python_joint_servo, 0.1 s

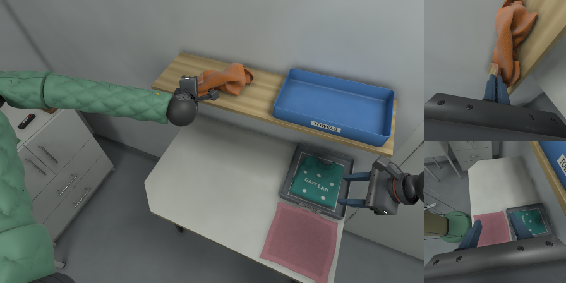R joints 97 73 -93 126 -66 56 133, 630 -245 420, 12 64 -76, 99 -1 15, 61. L joints 119 54 -120 127 28 -81 11, 796 292 493, 89 30 -35, -34 -9 -94, 3. Torso joints 774. Base. Camera 210 -90 1072, 53 31 -79, 42 -90 -7
right.servo_j([1.699, 1.278, -1.632, 2.193, -1.145, 0.974, 2.326])
right.gripper.move(0.061)
left.servo_j([2.068, 0.950, -2.097, 2.217, 0.487, -1.415, 0.196])
left.gripper.move(0.003)
torso.move(0.774)
base.move(0.000, 0.000, 0.000)

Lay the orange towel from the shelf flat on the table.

right.servo_j([1.689, 1.269, -1.631, 2.196, -1.133, 0.949, 2.331])
left.servo_j([2.117, 0.961, -2.076, 2.213, 0.606, -1.388, 0.128])
left.gripper.move(0.000)
torso.move(0.775)
